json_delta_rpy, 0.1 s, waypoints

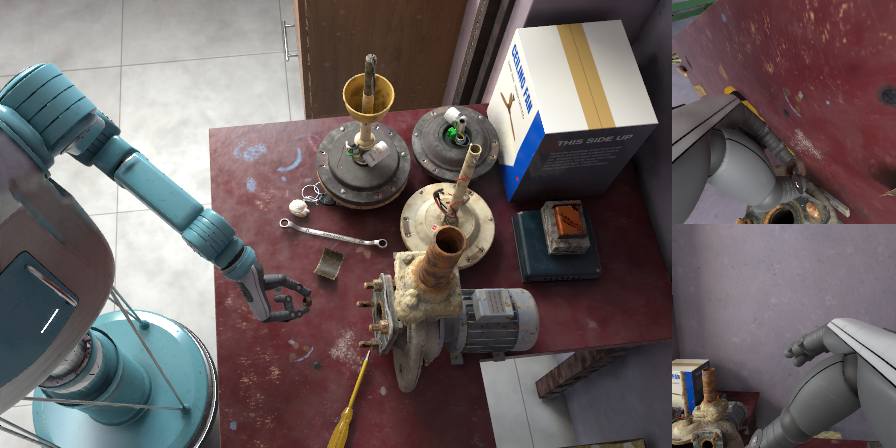R 425 -83 556, -12 79 -60, 81 43 40, 96, tips 15 -12 123, 21 106 124, 4 106 125. L 348 354 78, 61 63 -47, -51 77 38, 6, tips 15 -32 123, 15 -62 124, 6 -44 63. Camera 633 92 1256, -26 32 -91, 78 63 0

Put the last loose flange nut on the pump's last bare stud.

{"right": {"position": {"x": 0.7, "y": -0.5, "z": -0.2}}, "left": {"position": {"x": 29.5, "y": 16.1, "z": -2.0}, "rotation": {"roll": 13.4, "pitch": -8.9, "yaw": -4.8}, "grip": 0.00, "thumb": {"thumb_x": 2.2, "thumb_y": -13.0, "thumb_z": -4.0}, "index": {"index_x": 2.2, "index_y": 11.2, "index_z": -3.4}, "middle": {"middle_x": -0.1, "middle_y": 0.0, "middle_z": -0.1}}}
